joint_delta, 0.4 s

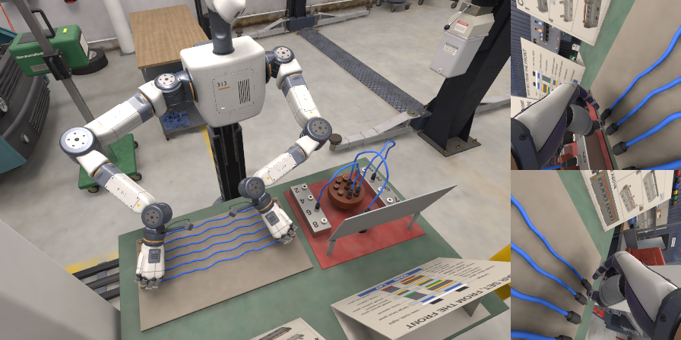R joints 78 69 -103 101 29 -62 53, 553 -485 47, -4 -50 -87, 100 -10 1, 11, tips 15 28 124, 15 65 126, 7 44 74, -10 40 66, -22 40 59. L joints 66 0 -88 74 22 -97 58, 596 -21 47, 4 50 -87, -100 9 0, 10, tips 15 -29 125, 15 -65 125, 6 -43 74, -10 -40 66, -21 -40 59. Torso joints 789. Base. Camera 1010 -290 902, -63 26 -73, 41 91 -4

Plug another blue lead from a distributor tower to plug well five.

R487486482483480515530501t500500500i500500500m500500500r500500499l501500499 L484494491478488521507501t500500500i500500500m500500500r500500500l500500499 B500500500
